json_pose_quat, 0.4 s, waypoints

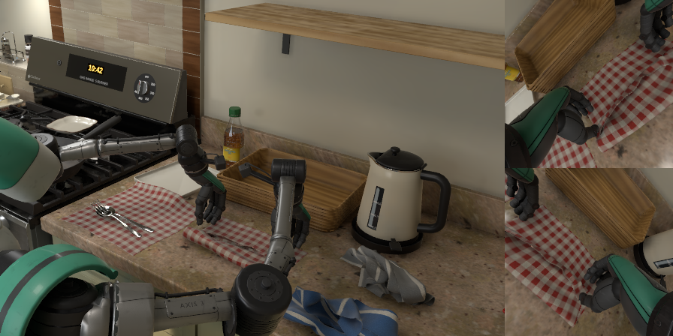R 621 -253 956, -31 0 -95, 94 16 -31, 27, tips 15 26 124, 21 68 125, 4 68 125, -13 69 122, -28 70 109. L 623 -44 954, -31 1 -95, -94 17 30, 27, tips 15 -26 124, 21 -68 125, 4 -68 125, -12 -68 122, -27 -70 110. Base. Camera -308 -752 1638, 77 48 -42, 54 -84 4
{"right": {"position": [0.621, -0.253, 0.956], "rotation": [0.120, -0.638, -0.754, 0.102], "gripper": 0.027, "thumb": [0.015, 0.026, 0.124], "index": [0.021, 0.068, 0.125], "middle": [0.004, 0.068, 0.125], "ring": [-0.013, 0.069, 0.122], "little": [-0.028, 0.070, 0.109]}, "left": {"position": [0.623, -0.044, 0.954], "rotation": [0.118, 0.634, -0.757, -0.102], "gripper": 0.027, "thumb": [0.015, -0.026, 0.124], "index": [0.021, -0.068, 0.125], "middle": [0.004, -0.068, 0.125], "ring": [-0.012, -0.068, 0.122], "little": [-0.027, -0.070, 0.110]}, "base": [0.000, 0.000, 0.000]}

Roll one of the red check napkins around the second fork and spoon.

{"right": {"position": [0.640, -0.253, 0.973], "rotation": [0.074, -0.642, -0.761, 0.050], "gripper": 0.030, "thumb": [0.015, 0.025, 0.124], "index": [0.021, 0.070, 0.125], "middle": [0.004, 0.070, 0.125], "ring": [-0.013, 0.071, 0.122], "little": [-0.028, 0.073, 0.109]}, "left": {"position": [0.643, -0.045, 0.971], "rotation": [0.076, 0.638, -0.765, -0.049], "gripper": 0.031, "thumb": [0.015, -0.024, 0.124], "index": [0.021, -0.069, 0.125], "middle": [0.004, -0.069, 0.125], "ring": [-0.013, -0.071, 0.122], "little": [-0.027, -0.073, 0.110]}}
